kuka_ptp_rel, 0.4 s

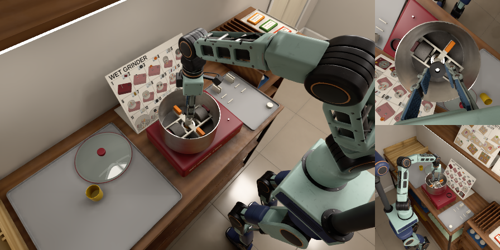R joints -54 33 -47 95 26 64 130, 502 173 254, 0 0 -100, -76 65 0, 42. Torso joints 397. Base. Camera 158 552 926, 37 -40 -84, -69 -72 4

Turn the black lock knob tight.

PTP_REL {A1 -0.56, A2 0.07, A3 -0.79, A4 0.34, A5 0.66, A6 -0.21, A7 4.02}
GRIP(29.9)
